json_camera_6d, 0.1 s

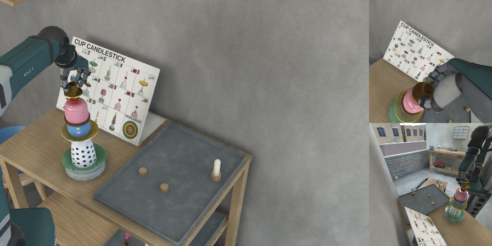R -340 -115 1328, -26 73 63, 53 -43 73, 36, tips 15 21 124, 24 72 125, 7 72 125. Base. Camera 1121, 3 -77 -64
{"arm": {"position": [-0.340, -0.115, 1.328], "rotation": [-0.803, -0.527, 0.277, 0.535, -0.433, 0.725], "gripper": 0.036, "thumb": [0.015, 0.021, 0.124], "index": [0.024, 0.072, 0.125], "middle": [0.007, 0.072, 0.125]}, "base": [0.000, 0.000, 0.000]}

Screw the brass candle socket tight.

{"arm": {"position": [-0.341, -0.115, 1.327], "rotation": [-0.859, -0.447, 0.249, 0.467, -0.485, 0.740], "gripper": 0.036, "thumb": [0.014, 0.022, 0.124], "index": [0.024, 0.072, 0.125], "middle": [0.007, 0.072, 0.125]}, "base": [0.000, 0.000, 0.000]}
